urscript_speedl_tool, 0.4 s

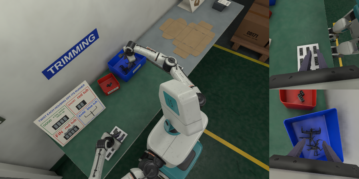R -113 1230 919, -18 97 18, -43 -25 87, 72. L -157 1286 307, 27 89 38, 81 1 -58, 23. Base. Camera 2141, -4 88 47, 100 4 0

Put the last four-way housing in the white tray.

speedl(in_tool([-0.034, -0.112, -0.128, 0.00, 0.00, 0.00]), a=5) # right
rq_move(112) # right
speedl(in_tool([-0.148, -0.040, -0.174, 0.00, 0.00, 0.00]), a=5) # left
rq_move(210) # left
set_base([0.000, 0.000, 0.000])
